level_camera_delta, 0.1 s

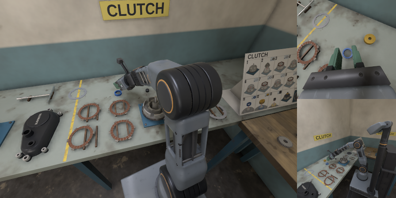R -163 435 543, -68 58 44, 54 0 84, 30. Base. Head -23 46. Camera 521, 0 72 70, 100 0 0

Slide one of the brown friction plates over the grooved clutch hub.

R498509484499481497500 B500500500
